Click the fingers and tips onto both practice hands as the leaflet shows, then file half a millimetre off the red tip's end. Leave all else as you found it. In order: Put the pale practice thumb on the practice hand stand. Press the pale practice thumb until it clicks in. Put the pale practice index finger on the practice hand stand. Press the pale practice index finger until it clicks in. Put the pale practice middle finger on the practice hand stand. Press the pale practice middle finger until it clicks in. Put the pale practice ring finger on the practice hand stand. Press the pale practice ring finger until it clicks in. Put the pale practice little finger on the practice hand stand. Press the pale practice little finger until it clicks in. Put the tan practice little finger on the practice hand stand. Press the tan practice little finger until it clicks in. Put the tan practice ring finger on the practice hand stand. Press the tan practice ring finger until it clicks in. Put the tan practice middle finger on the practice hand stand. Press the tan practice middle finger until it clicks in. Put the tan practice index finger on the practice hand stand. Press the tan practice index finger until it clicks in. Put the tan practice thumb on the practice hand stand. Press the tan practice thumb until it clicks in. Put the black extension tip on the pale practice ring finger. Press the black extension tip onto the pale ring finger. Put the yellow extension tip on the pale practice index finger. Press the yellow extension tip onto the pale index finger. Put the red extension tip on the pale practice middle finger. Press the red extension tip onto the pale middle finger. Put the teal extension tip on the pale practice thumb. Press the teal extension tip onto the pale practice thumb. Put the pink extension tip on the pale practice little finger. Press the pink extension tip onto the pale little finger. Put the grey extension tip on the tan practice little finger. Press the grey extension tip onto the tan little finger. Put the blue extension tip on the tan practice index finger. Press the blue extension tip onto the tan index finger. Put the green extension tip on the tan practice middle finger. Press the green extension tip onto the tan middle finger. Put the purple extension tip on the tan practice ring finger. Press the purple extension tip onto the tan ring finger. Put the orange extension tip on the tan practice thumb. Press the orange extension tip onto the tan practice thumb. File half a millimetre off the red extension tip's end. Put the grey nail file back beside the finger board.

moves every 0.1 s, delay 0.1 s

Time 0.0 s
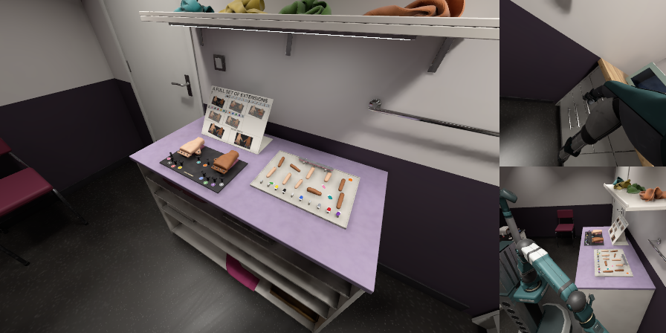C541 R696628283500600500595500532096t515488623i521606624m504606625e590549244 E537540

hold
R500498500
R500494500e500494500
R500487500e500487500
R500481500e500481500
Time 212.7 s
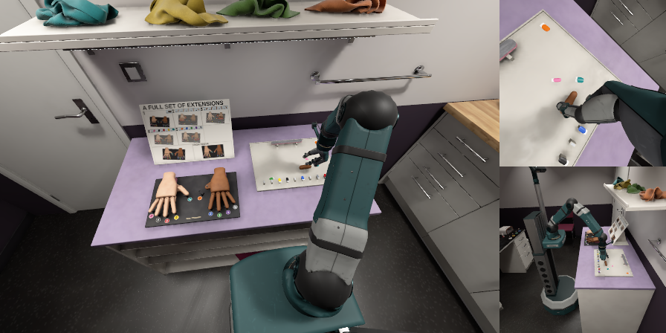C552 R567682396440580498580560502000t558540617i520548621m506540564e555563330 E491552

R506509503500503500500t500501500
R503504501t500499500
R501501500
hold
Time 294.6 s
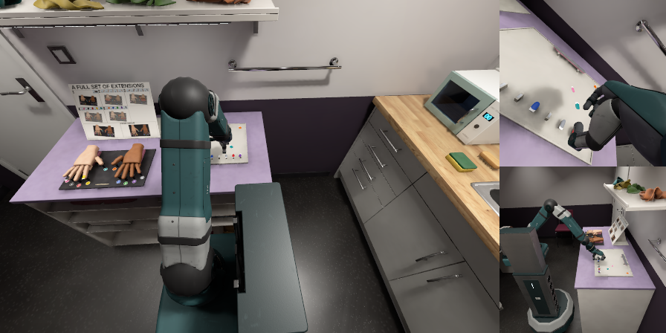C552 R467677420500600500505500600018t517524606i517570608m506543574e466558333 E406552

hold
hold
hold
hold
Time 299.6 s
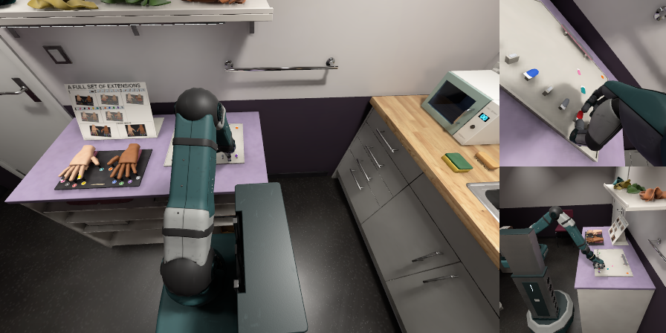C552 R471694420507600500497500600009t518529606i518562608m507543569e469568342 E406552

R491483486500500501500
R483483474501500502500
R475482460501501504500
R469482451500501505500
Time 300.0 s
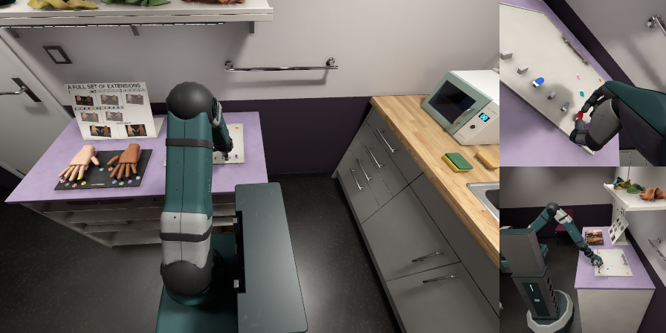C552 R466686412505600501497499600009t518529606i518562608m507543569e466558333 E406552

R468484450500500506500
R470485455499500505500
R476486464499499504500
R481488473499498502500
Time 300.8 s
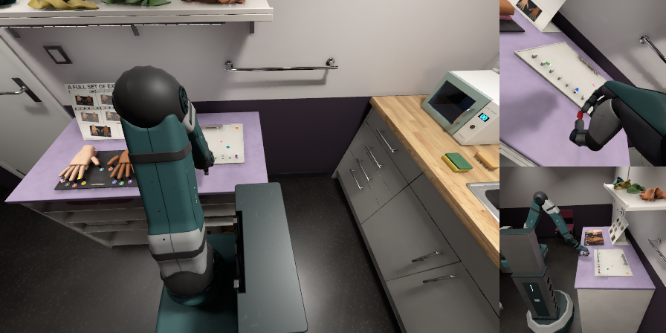C552 R449676385496600501496499600009t518529606i518562608m507543569e460545316 E406552

R499500500
hold
hold
B503500500
B509500500
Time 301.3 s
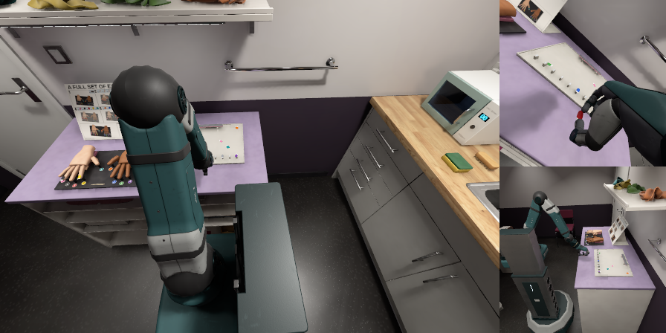C552 R448675385495600501496499600009t518529606i518562608m507543569e459545316 E406552

B517500500
B524500499
B531500499
B537500499
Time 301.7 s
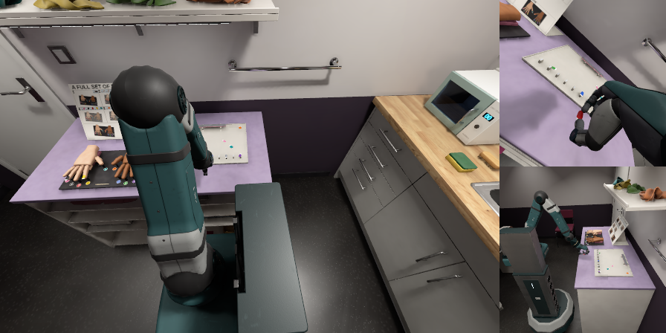C552 R448675385495600501496499600009t518529606i518562608m507543569e459545316 E406552

B543500499
B548500498
B553500498
B558500498
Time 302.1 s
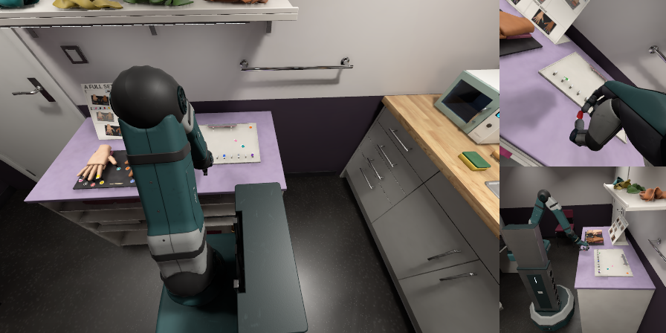C552 R448675385495600501496499600009t518529606i518562608m507543569e459545316 E406552

B562500498
B565500498
B568500498
B571500497
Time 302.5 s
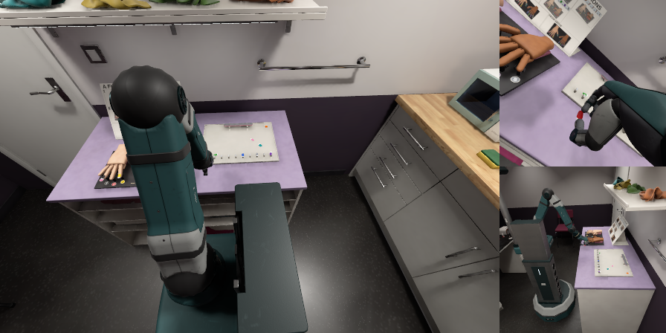C552 R448675385495600501496499600009t518529606i518562608m507543569e460545316 E406552

B572500497
B573500498
B573500498
B572500498
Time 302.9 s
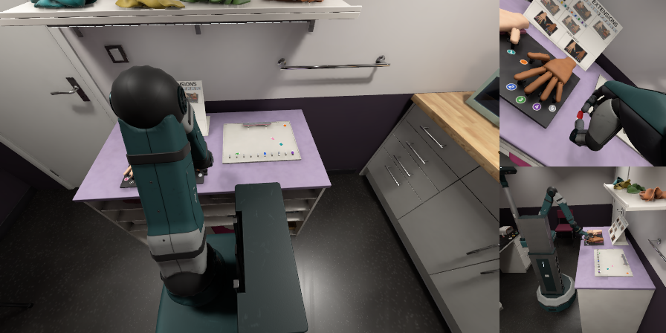C552 R448675385495600501496499600009t518529606i518562608m507543569e460545316 E406552

B571500497
B570499497
B567499498
B564500500
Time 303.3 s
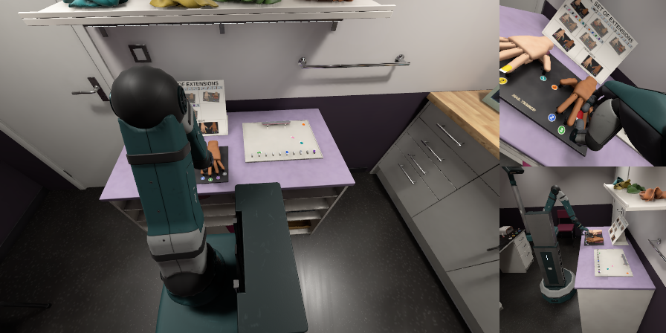C552 R448675385495600501496499600009t518529606i518562608m507543569e456545316 E406552

B560500501
B556500499
B551500498
B546500498
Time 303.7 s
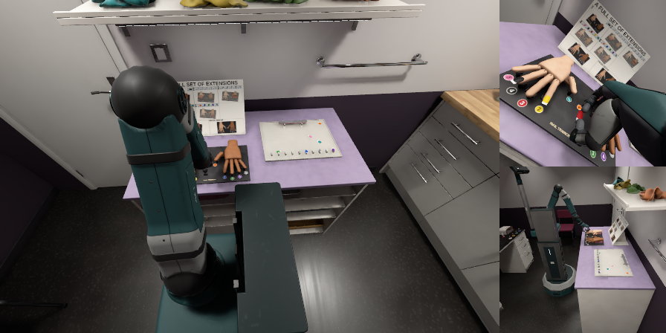C552 R448675385496600501496499600009t518529606i518562608m507543569e460545316 E406552

B540500499
B533500499
B527500499
B520500499
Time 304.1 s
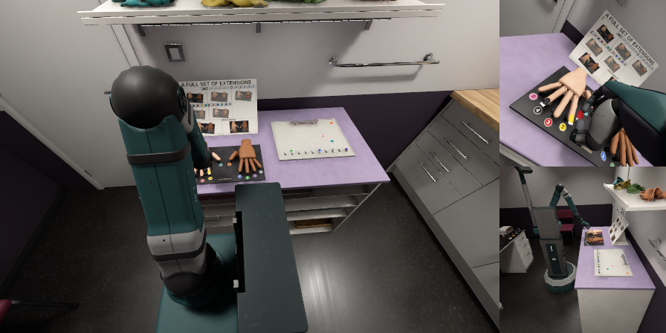C552 R448675385496600501496499600009t518529606i518562608m507543569e460545316 E406552

B514500500
hold
hold
hold
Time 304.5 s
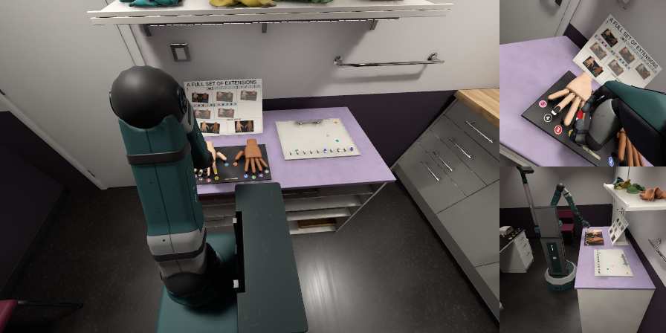C552 R448675385496600501496499600009t518529606i518562608m507543569e460545316 E406552

hold
hold
R501506501
R503512501500499499500
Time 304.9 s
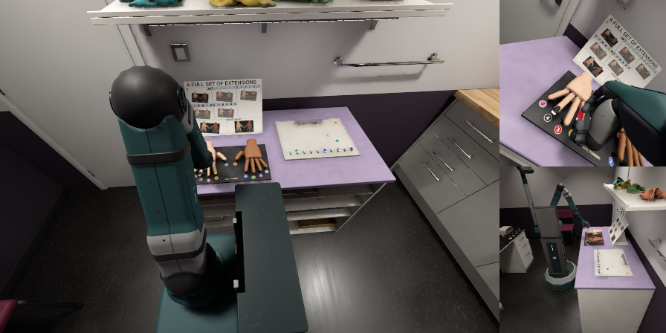C552 R448675385495600501496499600009t518529606i518562608m507543569e460545316 E406552

R504518502
R504520502500499498500
R503516502
R502510501
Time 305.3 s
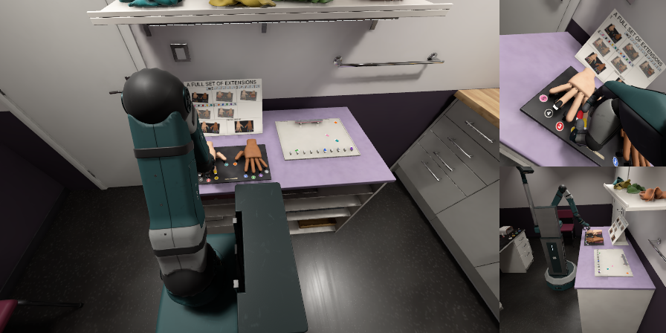C552 R450682386497600501494499600009t518529606i518562608m507543569e460549323 E406552

R501505500
hold
hold
hold
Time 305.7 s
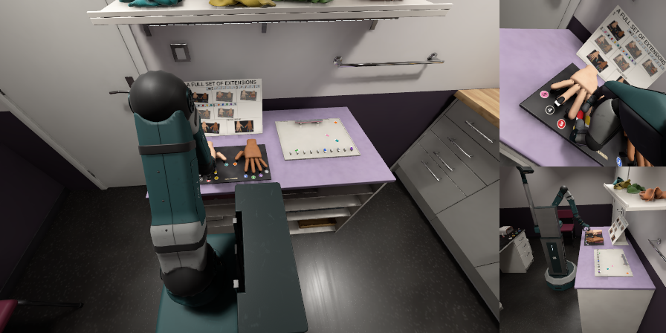C552 R450685386498600501494499600009t518529606i518562608m507543569e460551325 E406552

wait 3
R498501500501499500500
R495502500
R494503499501498500500
R495502500501498500500t500500499m500500501
R497501500t500500499
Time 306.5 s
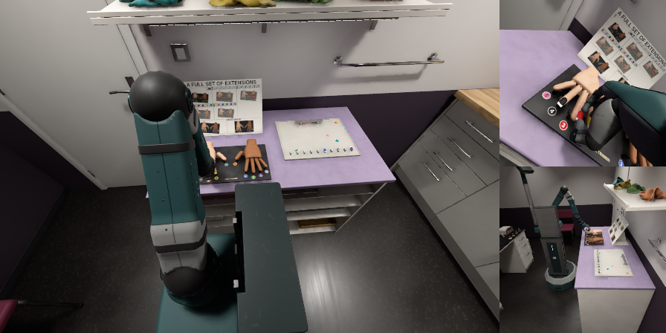C552 R449686386498600502493498600009t518529606i518562608m507543569e459551326 E406552

Rt500500501
Rt500501500
hold
hold
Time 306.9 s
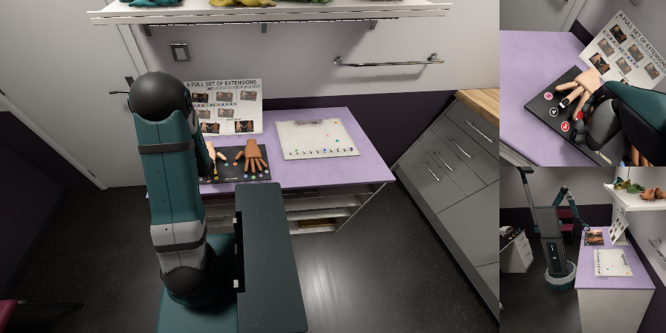C552 R448686386498600502492498600009t518529607i518562608m507543570e458552326 E406552

Rt500500499
Ri500498499m500500501
hold
hold
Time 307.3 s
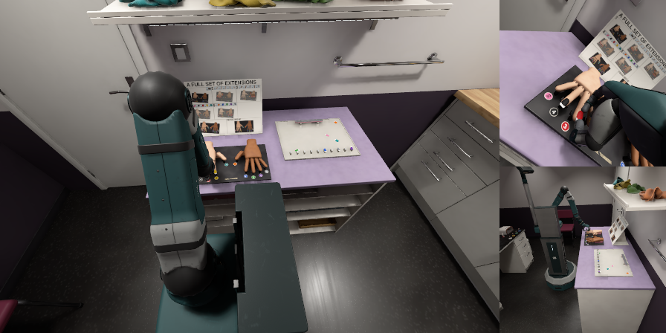C552 R448686386498600502492498600009t518528606i518562608m507543571e458552326 E406552

Ri500499500
Ri500500501
Rt500498500i500502500m500500499
Rt499495500i499505499
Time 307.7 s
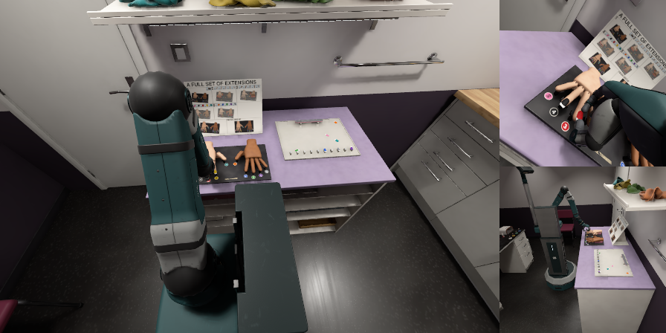C552 R448686386498600502492498600009t518528606i518562609m507543571e458552326 E406552

Rt499496500i499507499m500500501
Rm500500502
Rt500501500m500500503
Rt500501500
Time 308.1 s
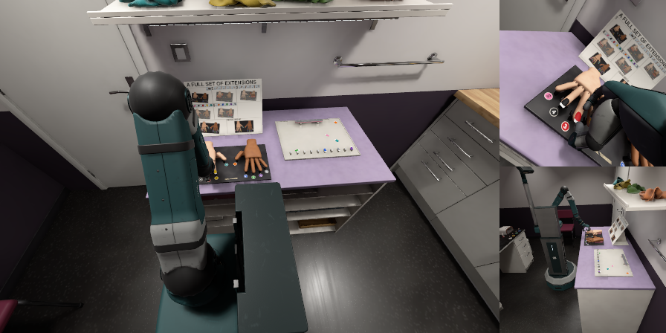C552 R448686386498600502492498600016t517525606i517569608m507543573e458552326 E406552

hold
Rm500501501
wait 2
R500498500
R501496499
R502491498
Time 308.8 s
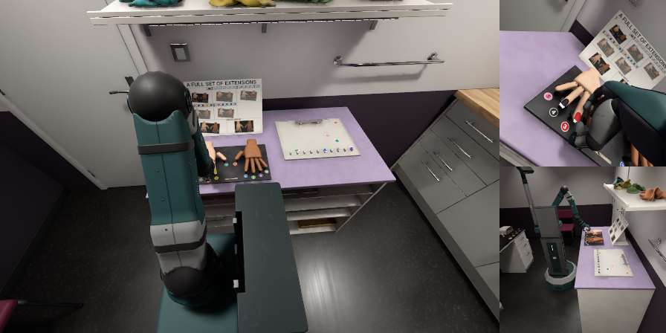C552 R448686386498600502492498600017t517525606i517569608m507544574e458552326 E406552

R504488497500501500500
R504489497
R504492498
R502496498
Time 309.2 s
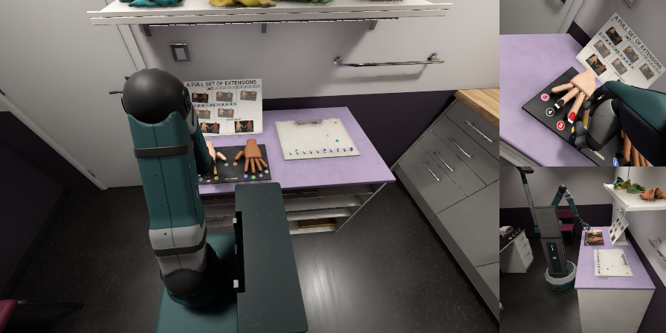C552 R449681385498600502493497600017t517525606i517569608m507544574e459548322 E406552

R501498499
R500499500500500500500
hold
hold
R499503497497499499500
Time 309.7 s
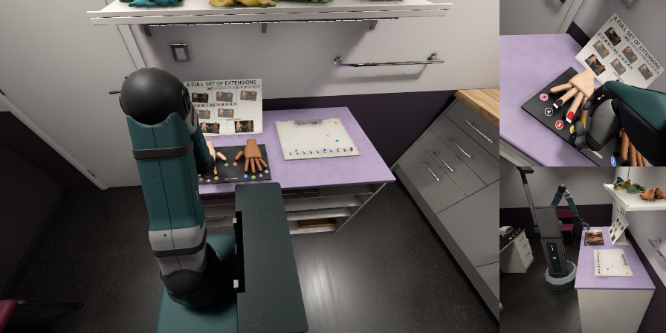C552 R450680385498600502493497600017t517525606i517569608m507544574e460548320 E406552

R498505493493499499500
R497509490490498499500
R496512490490497498500
R497513492492498499500
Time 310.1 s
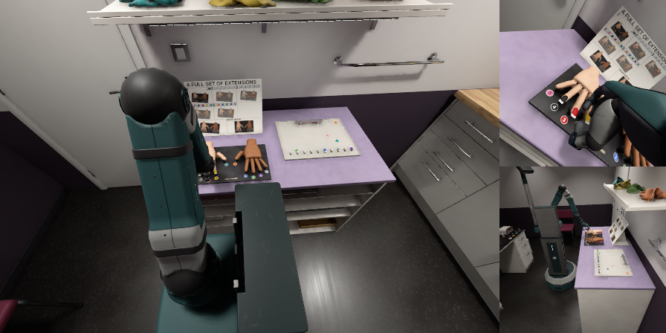C552 R449683382500600494491506599017t517525606i517569608m507544574e459548321 E406552

R498513496496499499500
R499512499
R500511499499500500500
R500511498
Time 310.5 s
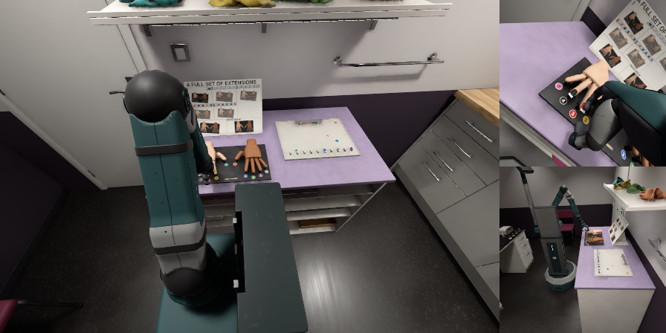C552 R448687380501599487489513599016t517525606i517567606m507544574e458550325 E406552

R500511497i499503504
Ri499504505
Ri499505505
R500504496i498506506
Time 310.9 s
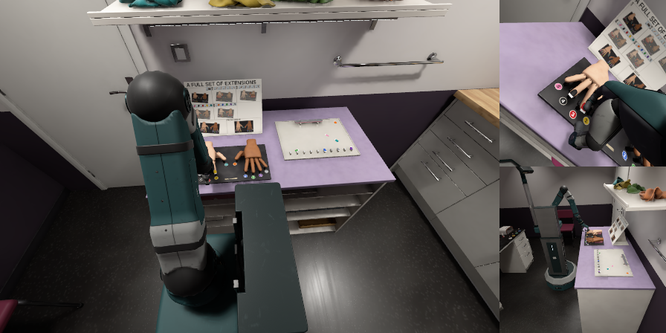C552 R448688381501599489490511599015t517525606i518566604m507544574e458551326 E406552

R500497496
R500491498i498506506
R500484500i499504504
R501480501i500500499
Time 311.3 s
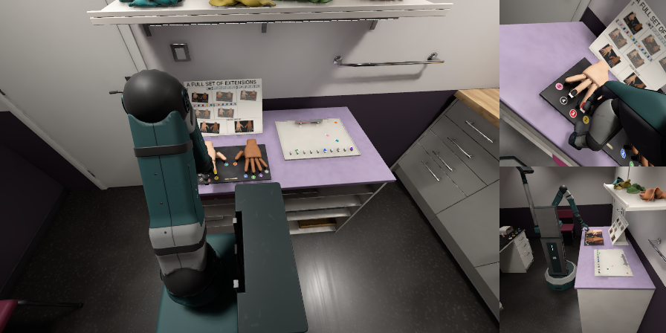C552 R448686379501599487489513599018t517525606i516571610m507544574e459549323 E406552

R501481500i501497497
R500489500i501497497
hold
Ri500499499
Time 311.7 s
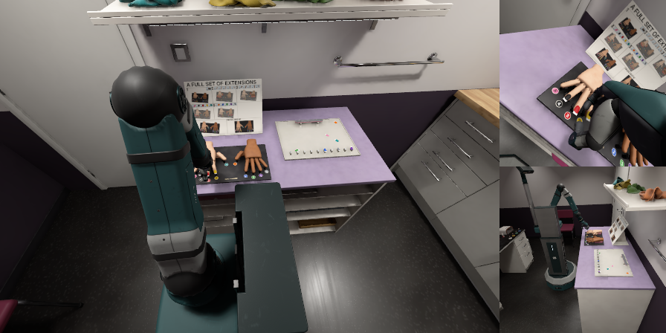C552 R448679379501599486489514598017t517525606i517570609m507544574e459545317 E406552

R500500500
R500499500t500498500i500501499
R501497502502500500500i500501500
R502493504504500500500
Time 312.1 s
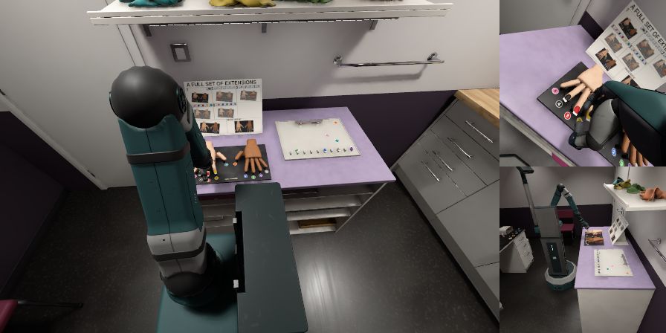C552 R448679379501599486489514598017t517525606i517569607m507544574e459545316 E406552

R502489507507501501500
R503486508508501501500
R503488507507501501500
R502491505505501501500
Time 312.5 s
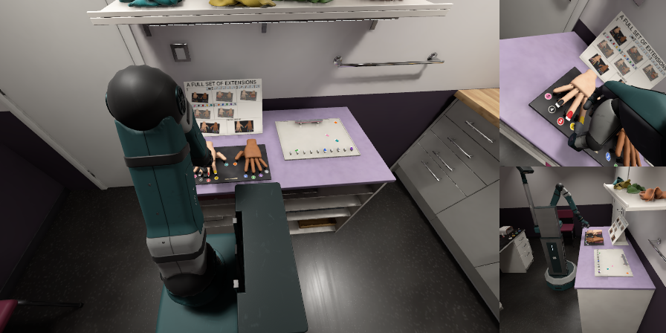C552 R449673383500600496490504599019t517523606i517570608m507544574e460543313 E406552

R501496503503500500500
hold
R500500500
hold
